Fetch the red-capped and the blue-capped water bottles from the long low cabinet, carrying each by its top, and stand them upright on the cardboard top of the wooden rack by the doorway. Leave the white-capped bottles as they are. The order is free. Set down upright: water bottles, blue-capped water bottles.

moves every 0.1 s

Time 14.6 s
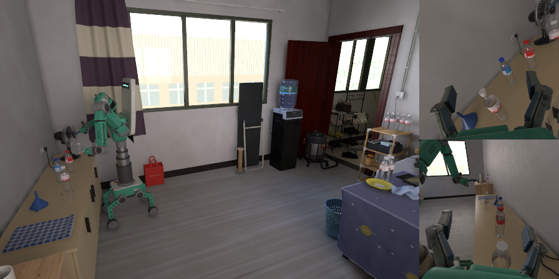C517 R159658833524507403406525479116e166639967 L237657685403513521524529593116e285572707

R501499501 L501499501
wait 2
R501498500
hold
R500498497500501501496 L498499501500499500496
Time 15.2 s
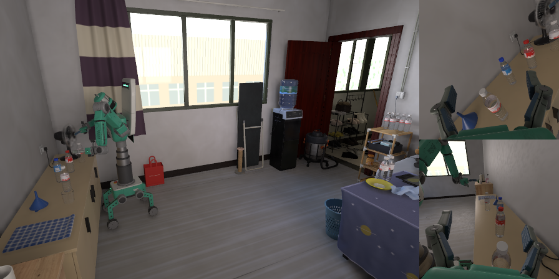C517 R159658833524507403406525479116e166639967 L237657685403513521524529593116e285572707

R498495487500503503500 L489501506501497501500
R496492476501505505489 L478503512501495501493
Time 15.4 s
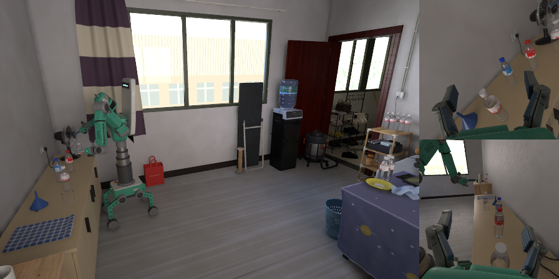C517 R159657831521508403405523481116e164638965 L234657686403513519522529593112e284572707

R493490464502509506500 L466506516502492500500e485499504
R493489456503511507482 L459507519504490499493e480499506
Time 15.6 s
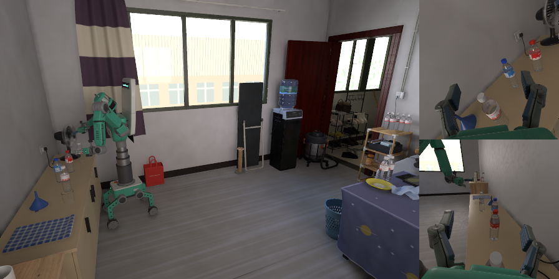C517 R157655823515510402403519487106e157637959 L227659689402512514517528595105e282571707

R494491453505512507500 L458508521505490497500e477498509
R495493453506513505493e460498449 L459508522505490495492e473496513
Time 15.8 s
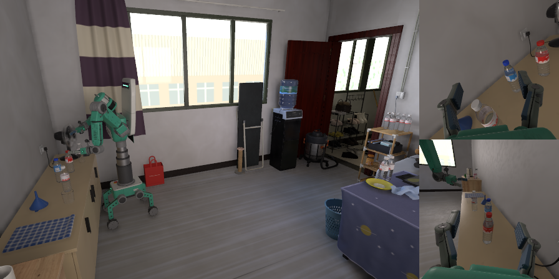C517 R155654812506514401401514496098e148635950 L217661694401513507510524597098e277571709

R497496453509513503500e462492442 L459509521506490492500e469493519
R499500455512512502492 L460509521507490489493e468490527
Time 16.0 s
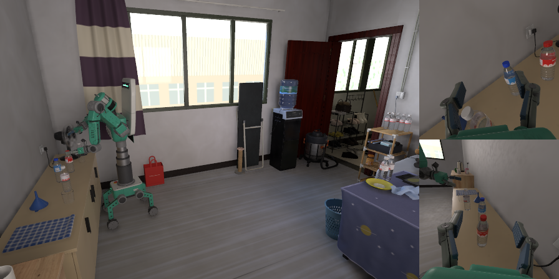C517 R154653802497520402401512506091e140634937 L208663698402519500504519598090e270570713

R501504459513511501500 L464509519507491487500e469487533
R504508464514511499493 L469508517506492485493e471487537
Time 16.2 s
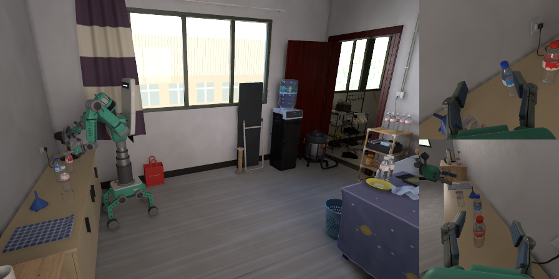C517 R154654793489530405402510514083e134629924 L200666702404528495499513599084e264568719

R506512470515510499500 L472506516506493485500e475487539
R508515474516509499500 L474506515506493485500
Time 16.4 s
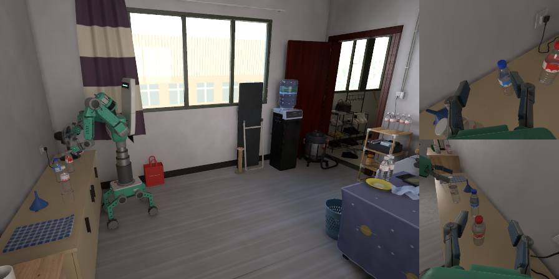C517 R155657786483540410403509523076e130624911 L193668706408539491495509599077e258565728

R509517478516508498500 L476506513506494485500
R511518482516507498500 L477506512506494484500
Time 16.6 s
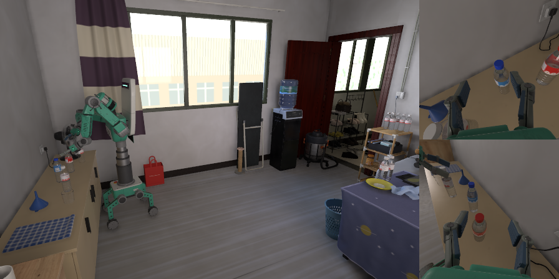C517 R157661780478551417405507529076e130619899 L187670709414550489491505599077e255563735

R512520485516507498500 L478505512505494484500
R511519488516506498500 L480504512504495485500
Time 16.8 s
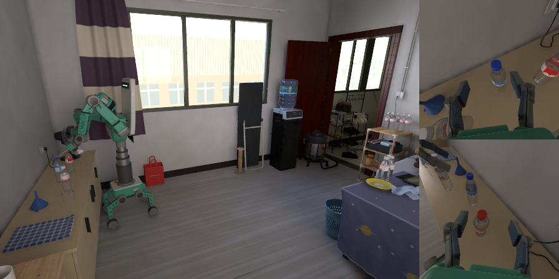C517 R159666777475561425406505535076e130615888 L182671711421560488486502599077e252561742

R510517491514505498500 L483504510504495487500
R509513493511504498500 L486503508503496489500
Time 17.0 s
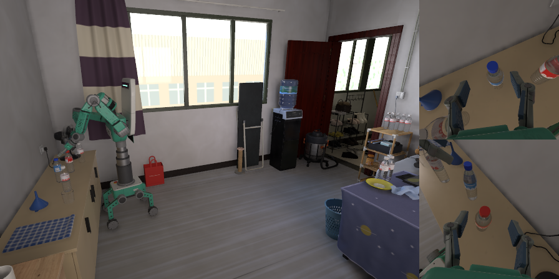C517 R161670775473569433408502539076e132612880 L178672713428568487483501599077e251561745

R508510495508503499500 L490502506502497491500
R505506497506502499500 L494501504501498494500
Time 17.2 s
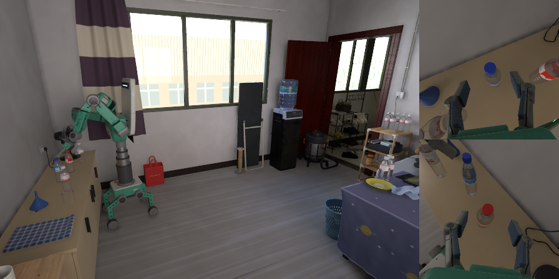C517 R163673774472573438409501541076e133611875 L176673715434574486481501598077e251561745

R503502499
L500498502
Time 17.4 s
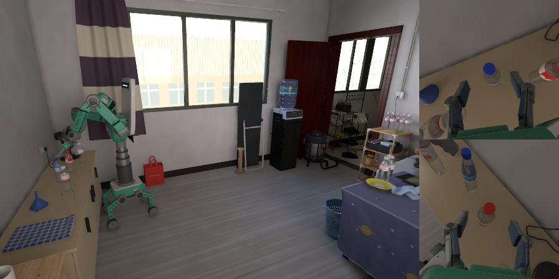C517 R163674773473575440409500542076e133610874 L175674715435575486480501598077e251561745

hold
hold
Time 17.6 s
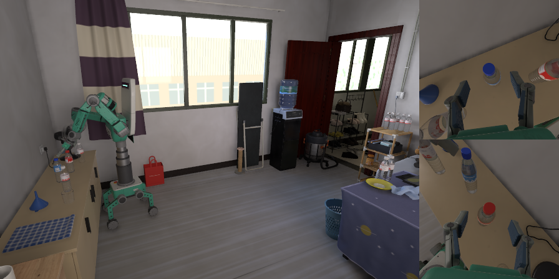C517 R163674773473575440409500542076e133610874 L175673715435575486480501598077e251561745

hold
hold
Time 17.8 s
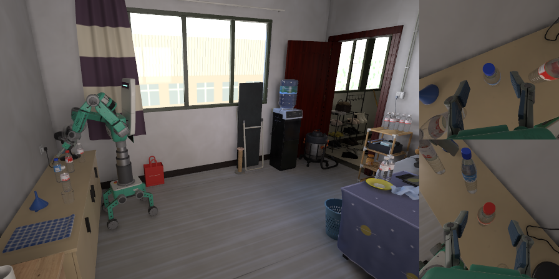C517 R163674773473575440409500542076e133610874 L175673715435575486480501598077e251561745

R501498501 L501498501
hold
hold
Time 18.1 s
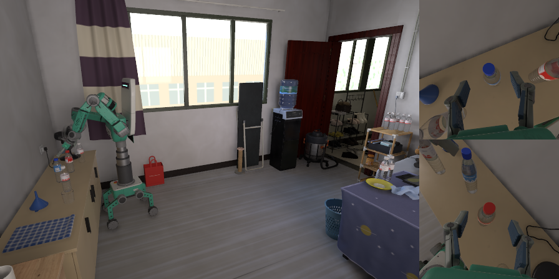C517 R163673773473575440409500542076e133610874 L175673715435575486480501598077e251561745

R501498501 L501498501
R501499500500500500491 L501499500500500500490
R497508493 L493508499
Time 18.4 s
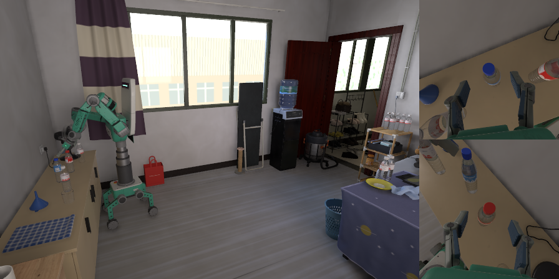C517 R163674773473575440409500542076e133610874 L175674715435575486480501598077e251561745

R493520483500500500487 L482520497500500500487
R490526479 L477526496
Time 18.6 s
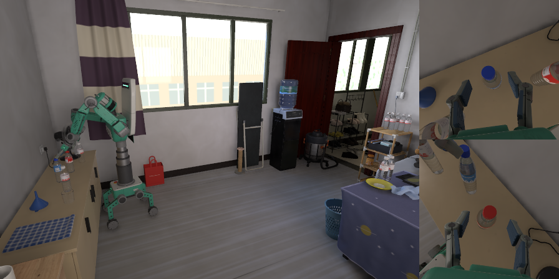C517 R161679768473575440409500542065e133613870 L170679714436575486480501598064e245565744

R491524480 L479524495
R495516486 L485517497
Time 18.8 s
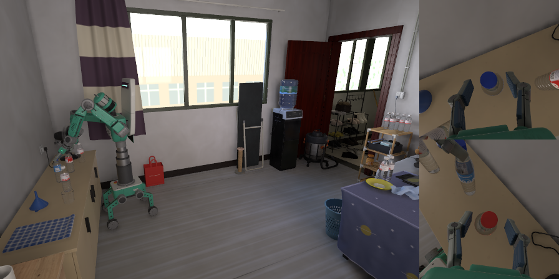C517 R159685764473576440409500542064e134617867 L165685713436575487480500598064e239570744

R497510491 L491510499
R499505496 L496504500
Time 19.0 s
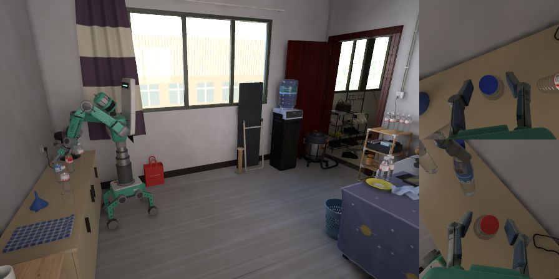C517 R158687762473575440409500542063e134619865 L163687713435575487480500598064e236572743

L499500501
hold
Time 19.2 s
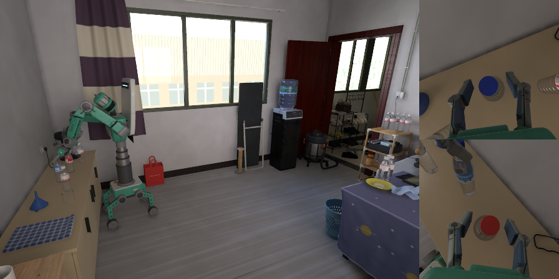C517 R159687762473575440409500542064e134619864 L163687713435575486480501598064e236573743

R501498501500500501460 L501498501500500500460
R500498500500500501460 L501499500500500500460
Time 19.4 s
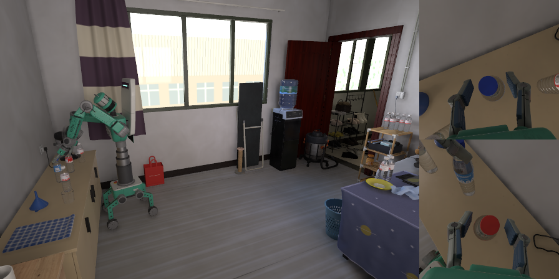C517 R159687762472575440409500542063e134619864 L163687713435575486480500598064e236573743

R500498500500500500460 L501499500500500500460
hold
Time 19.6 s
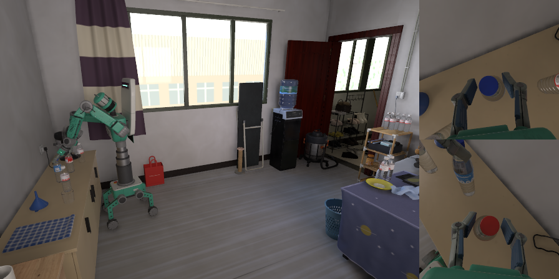C517 R158687762472575440409500542038e134619864 L163687713435575486480500598039e236573743

R501499501500500500460 L501498501500500500460
R501499501500500500490 L501498501500500500490
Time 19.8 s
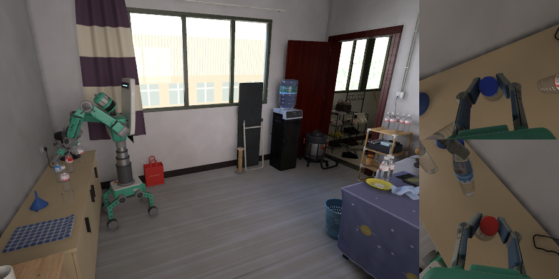C517 R158687762472575440409500542029e134619864 L163687713435575486480500598030e236573743

R501499501500500500490 L501499501500500500490
R501492501500500500490 L501493501500500500490
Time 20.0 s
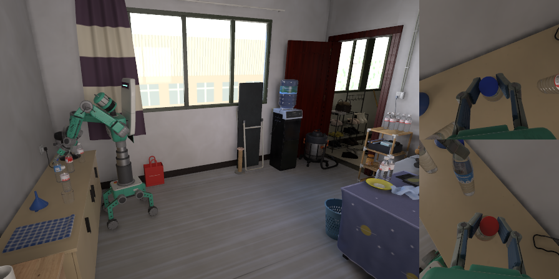C517 R158686762472575440409500542028e134619864 L163687713435575486480500598029e236573743

R501482501500500500490 L501485501500500500490
R500470502500500500490 L501475501500500501490
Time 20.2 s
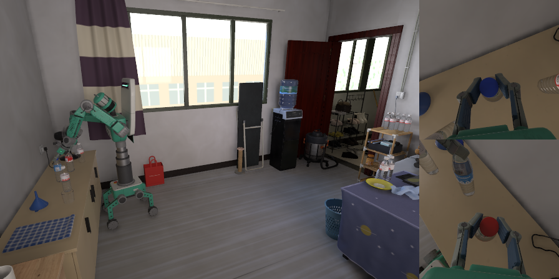C517 R158683762473576440409500542027e134617865 L163684713436575487480500598027e238571743

R499460506500500500490 L503467503500500501490
R493461517500500500490 L509463508500500500490
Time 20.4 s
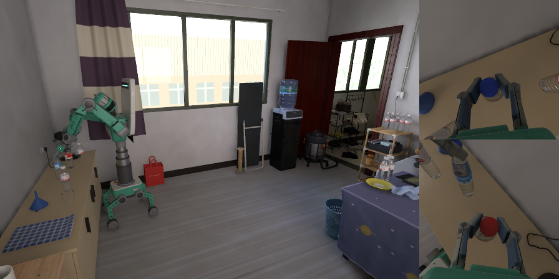C517 R158674764473576441409500542027e135612867 L164677713435575487480500598027e243567743

R486468529e495488536 L515465514
R480480539 L521474521
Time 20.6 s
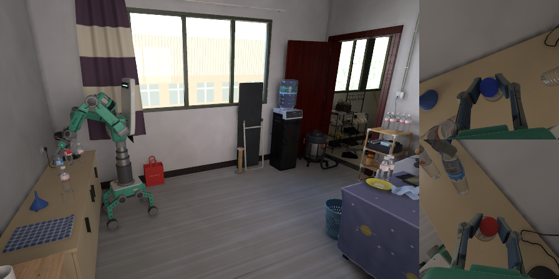C517 R154669771473576441409500542027e134609875 L168670716435575487480500598027e249562744

R478491543 L526485527
R476497544 L528493529
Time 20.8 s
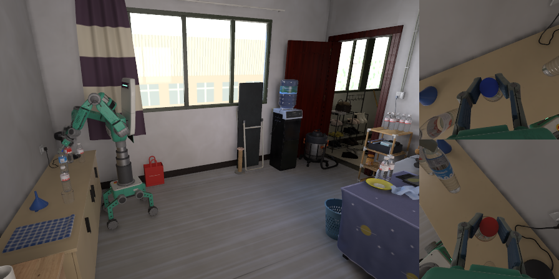C517 R149668780473576440409500542027e132609886 L174668722435575487480500598027e252558750

R477498544 L529496528e508491527
R480498539 L527497525e507494523
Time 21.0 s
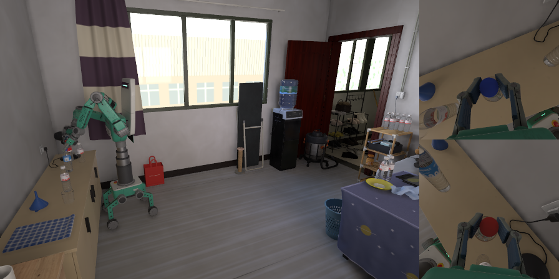C517 R143668790473576440409500542027e132610898 L180668728435575487480500598027e254556757

R483497533 L524498521e506495520
R487497525500501501500 L518498516e503497515
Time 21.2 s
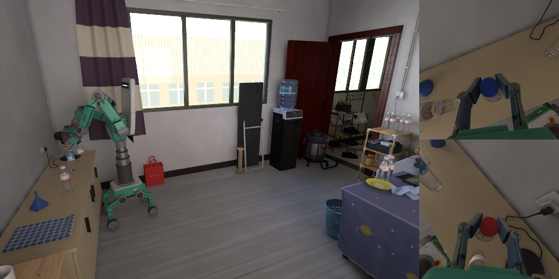C517 R139668796473575440409500542027e132611907 L184668733435575487480500598027e256554763

R492498518 L514498511e502498510
R496497509500500500500 L509498505e501500504
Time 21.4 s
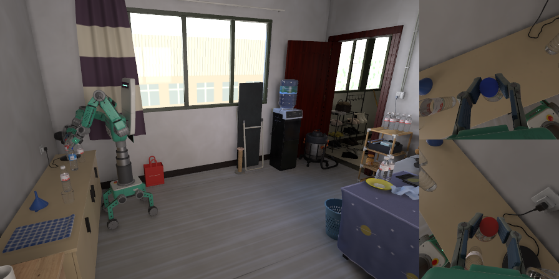C517 R138668800472575440409500542027e133612912 L186668735436575487480500598027e257554766

Le500501499
hold
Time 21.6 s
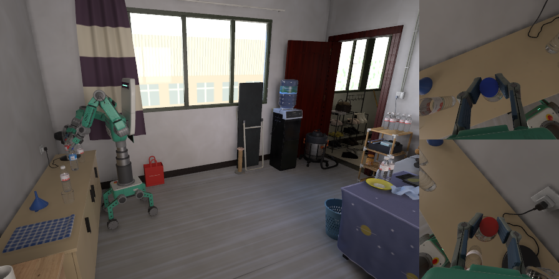C517 R137668800473575440409500542027e133612913 L187668735436575487480500598027e257554766

hold
hold
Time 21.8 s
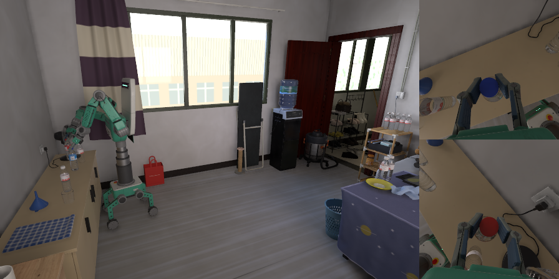C517 R137668800472575440409500542027e133612913 L187668735436575487480500598027e257554766

L502497501
hold
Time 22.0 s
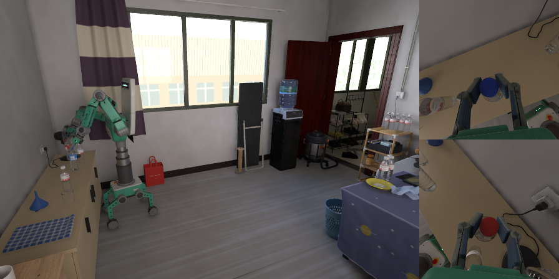C517 R137668800472575440409500542027e133612913 L186668735436575487480500598027e257553766

R503497500 L502497502
hold
